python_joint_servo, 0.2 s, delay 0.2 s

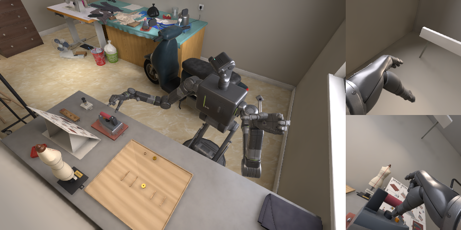R joints 20 32 44 78 106 -56 -75, 525 -567 182, 91 18 -38, 37 9 93, 71, tips 15 -12 123, 15 106 124, 6 43 76, -10 40 66, -22 39 59. L joints 70 31 0 131 -3 -64 91, 411 309 663, 84 -32 44, 0 -81 -59, 96, tips 15 12 123, 21 -106 124, 4 -106 125, -13 -107 122, -28 -104 102. Torso joints 246. Base. Camera 902 328 1088, -52 -43 -74, -67 74 3
right.servo_j([0.354, 0.566, 0.765, 1.355, 1.845, -0.985, -1.304])
right.gripper.move(0.071)
right.move_thumb(0.015, -0.012, 0.123)
right.move_index(0.015, 0.106, 0.124)
right.move_middle(0.006, 0.043, 0.076)
right.move_ring(-0.010, 0.040, 0.066)
right.move_little(-0.022, 0.039, 0.059)
left.servo_j([1.214, 0.543, -0.006, 2.294, -0.051, -1.116, 1.580])
left.gripper.move(0.096)
left.move_thumb(0.015, 0.012, 0.123)
left.move_index(0.021, -0.106, 0.124)
left.move_middle(0.004, -0.106, 0.125)
left.move_ring(-0.013, -0.107, 0.122)
left.move_little(-0.028, -0.104, 0.102)
torso.move(0.246)
base.move(0.000, 0.000, 0.000)

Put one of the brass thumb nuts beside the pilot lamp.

right.servo_j([0.349, 0.600, 0.736, 1.425, 1.800, -0.942, -1.187])
right.gripper.move(0.057)
right.move_thumb(0.015, 0.000, 0.124)
right.move_index(0.014, 0.094, 0.125)
right.move_middle(0.006, 0.044, 0.074)
right.move_little(-0.021, 0.040, 0.059)
